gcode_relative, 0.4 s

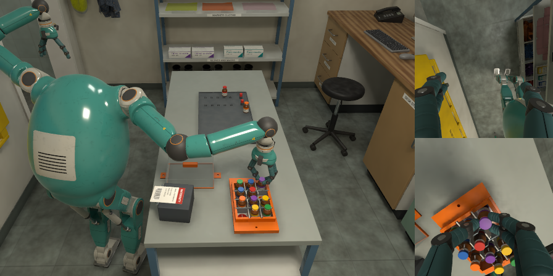R -69 -773 926, 0 -3 -100, -26 -96 3, 13, tips 0 -15 145, 12 15 146, -12 15 146. L 376 355 1126, 0 0 -100, 0 -100 0, 126, tips 0 75 145, 12 -74 147, -12 -74 147. Base. Camera -953 -782 1772, 77 19 -61, 24 -97 0

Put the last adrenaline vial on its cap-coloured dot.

T1 G91 G1 X-0.2 Y-0.4 Z-7.7 A0.0 B0.0 C0.0 S0.4
